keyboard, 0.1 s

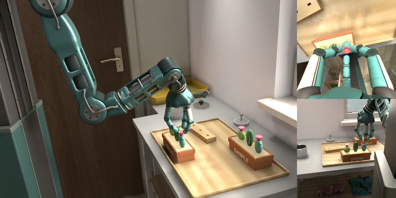R 78 464 947, 1 100 0, -47 0 -88, 25, tips 0 -21 152, 18 10 153, -18 10 152. Base. Camera 595, -3 34 94, 100 9 0

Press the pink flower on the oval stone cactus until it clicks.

> r1 x10 thumb 0 1 0 middle 0 -1 0
